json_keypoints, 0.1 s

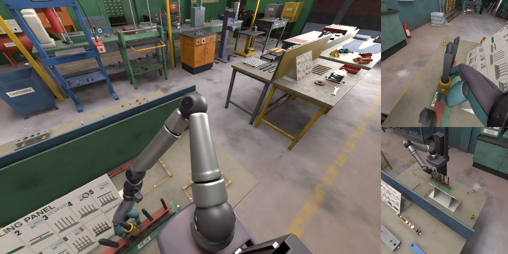R 221 260 162, -52 -7 -85, -10 99 -2, 27, tips 16 25 124, 24 67 125, 6 68 125, -10 43 56, -22 42 51. Base. Head -31 45. Camera 12 112 856, 61 -37 -71, -52 -86 0
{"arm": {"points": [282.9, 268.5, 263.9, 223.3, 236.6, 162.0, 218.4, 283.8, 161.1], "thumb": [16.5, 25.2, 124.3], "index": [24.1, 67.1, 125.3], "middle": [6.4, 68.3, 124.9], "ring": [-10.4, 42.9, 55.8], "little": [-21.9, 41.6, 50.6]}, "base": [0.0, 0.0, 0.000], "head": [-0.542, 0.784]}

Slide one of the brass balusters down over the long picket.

{"arm": {"points": [282.5, 268.7, 263.4, 223.1, 235.5, 161.5, 217.8, 285.4, 160.6], "thumb": [16.5, 22.8, 124.3], "index": [24.3, 69.7, 125.2], "middle": [6.4, 70.5, 125.0], "ring": [-10.2, 42.6, 55.8], "little": [-21.3, 41.2, 50.8]}, "head": [-0.541, 0.785]}
